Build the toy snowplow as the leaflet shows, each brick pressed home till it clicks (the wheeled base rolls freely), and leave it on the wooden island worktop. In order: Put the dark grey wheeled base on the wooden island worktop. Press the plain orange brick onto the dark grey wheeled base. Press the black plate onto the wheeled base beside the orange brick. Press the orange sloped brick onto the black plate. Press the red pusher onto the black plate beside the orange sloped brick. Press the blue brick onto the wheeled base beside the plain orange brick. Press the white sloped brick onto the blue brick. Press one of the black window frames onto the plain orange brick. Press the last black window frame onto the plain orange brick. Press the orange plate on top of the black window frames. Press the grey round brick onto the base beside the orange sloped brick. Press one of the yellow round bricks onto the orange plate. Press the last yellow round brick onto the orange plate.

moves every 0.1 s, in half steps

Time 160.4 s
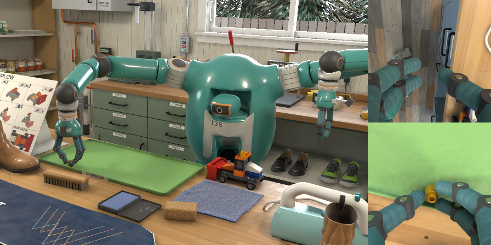C516 R405630584500600500599500484010t500486645i512514646m488513647e418558656 L615595568500600500450500413018t500518646i512482647m488484647e673538616

Rm500494500
Rt500501499i500499499m500498499
Rt500504498i500497499m500496498
Rt500508496i500495497m500494496
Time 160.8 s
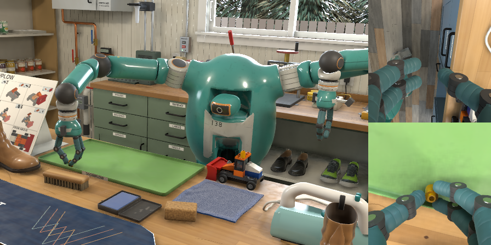C516 R405630584500600500599500484007t500487646i512512647m488510647e418558656 L615595568500600500450500413018t500518646i512482647m488484647e673538616

Ri500495498m500495497
Ri500494498m500495498
hold
hold
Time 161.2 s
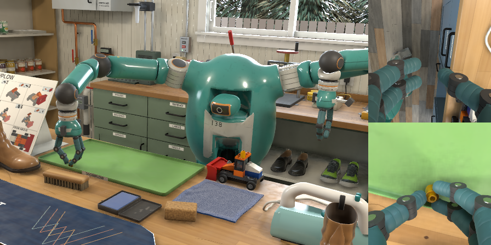C516 R405630584500600500599500484005t500488645i512512646m488509646e418558656 L615595568500600500450500413018t500518646i512482647m488484647e673538616

R500488500
R504474500
R529466498
R560464493500496500500
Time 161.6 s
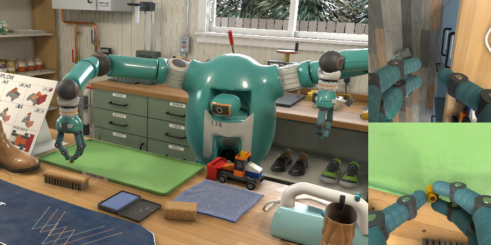C516 R408626584500600500599500484005t500488645i512512646m488509646e418556657 L614595568500600500450500413018t500518646i512482647m488484647e673538616

R586466491500482500500
R604472489499468498500e505486490
R615476487499466498500e509486480
R620478488502468499500e512490471
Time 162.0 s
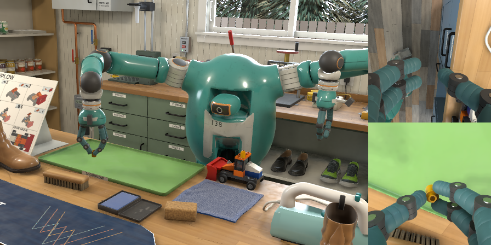C516 R430619581500600500600500503005t500488645i512512646m488509646e419553655 L614595568500600500450500413018t500518646i512482647m488484647e673538616

R620482488502470499500
R622480487501472497500
R622480487501472497500
R619480487499472498500
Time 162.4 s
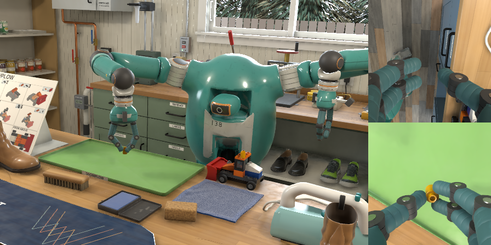C516 R457615578501600501597499525005t500488645i512512646m488509646e424553645 L614595568500600500450500413018t500518646i512482647m488484647e673538616

R621480485499472498500e537494439
R619480487501474497500e544492435
R620478488502472499500e552496432
R620480488502472499500e558498431
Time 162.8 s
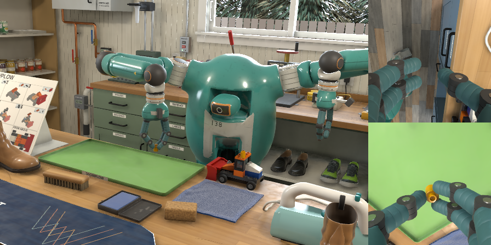C516 R483610575501600501589499545005t500488645i512512646m488509646e433552631 L614596568500600500450500413018t500518646i512482647m488484647e673538616

R621478485501472497500e566494432
R619482487501472497500e573496435
R621478485499472498500e581492437
R622480487500472500500e588494440
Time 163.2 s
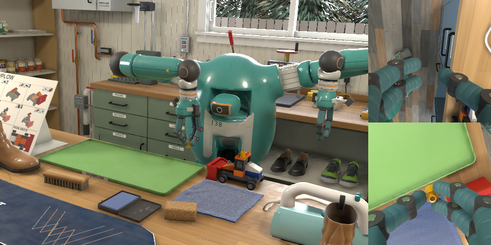C516 R510605572502600502577498564005t500488645i512512646m488509646e450550616 L614595568500600500450500413018t500518646i512482647m488484647e673538616

R619482487502472499500e594494446
R619478487501472497500e597492455
R617480488499464498500e603492464
R613482488499458498500e602494471
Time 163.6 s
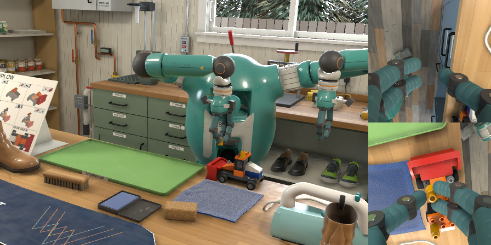C516 R537601569501600503560497580005t500488645i512512646m488509646e472549606 L614595568500600500450500413018t500518646i512482647m488484647e673538616

R597488489501472497500i500493497m500496499e593496479
R582496491502490499500
R557498493
R533504496
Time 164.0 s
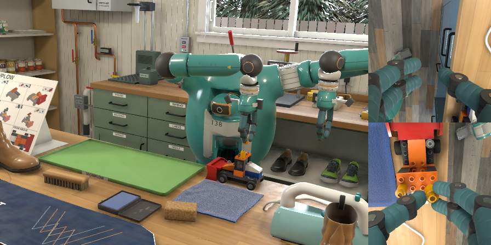C516 R555599567501600504549496587005t500488645i512511646m488509647e490548603 L615595568500600500450500413018t500518646i512482647m488484647e673538616

R513504499
hold
hold
hold
hold
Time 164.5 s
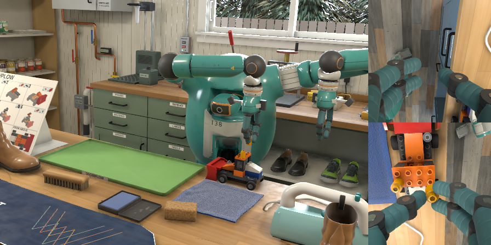C516 R557600567502600504549496587005t500488645i512511646m488509647e491549603 L615595568500600500450500413018t500518646i512482647m488484647e673538616

R500506500
R498514501
R498520501499500498500
R498522501
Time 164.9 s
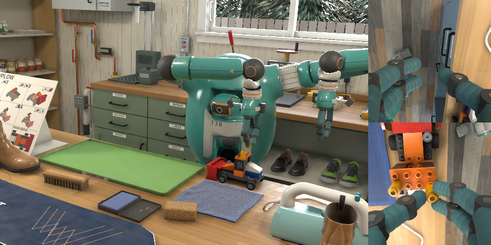C516 R557603567502600503549496587005t500488645i512511646m488509647e490550602 L615595568500600500450500413018t500518646i512482647m488484647e673538616

R498520501
R500512500
hold
R500502500
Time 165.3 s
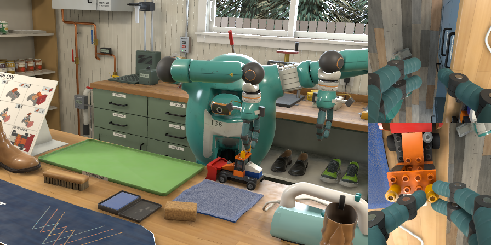C516 R557605567502600503549496587005t500488645i512511646m488509647e490552602 L615595568500600500450500413018t500518646i512482647m488484647e673538616

hold
hold
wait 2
R500500500502500499500
R500502500
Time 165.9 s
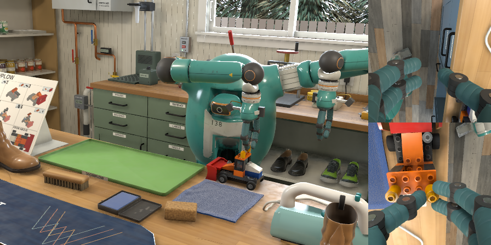C516 R557606567503600504549495587005t500488645i512511646m488509647e490552602 L615595568500600500450500413018t500518646i512482647m488484647e673538616

hold
R502504499
hold
R500504500
